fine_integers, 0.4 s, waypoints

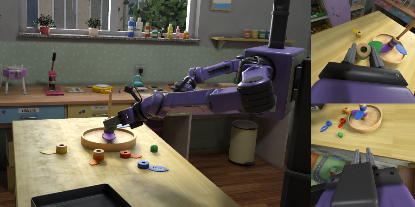R 489 11 141, 29 76 -58, 93 -36 0, 20. L 489 473 155, 88 -1 -47, -1 -100 1, 41. Camera -254 1569 543, 45 -86 -23, -88 -47 6
48940,1097,14109,-19780,-13653,-10295,2008,48944,47262,15507,26828,-118,16141,4066

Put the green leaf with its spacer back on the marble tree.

48924,1090,14132,-19776,-13654,-10297,2008,58957,38304,27443,26813,-136,16174,3636
